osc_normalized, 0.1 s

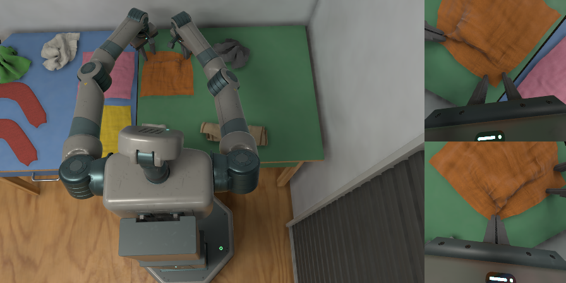R 770 -57 834, 2 -2 -100, 73 68 0, 2. L 780 121 834, -3 -3 -100, -68 73 0, 40. Base. Camera -215 -135 2357, 34 -2 -94, -3 -100 1

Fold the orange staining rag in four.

[0.000, 0.000, 0.000, 0.000, 0.000, 0.000, 0.98, -0.015, -0.015, 0.006, 0.000, 0.000, 0.000, 0.38, 0.000, 0.000, 0.000]
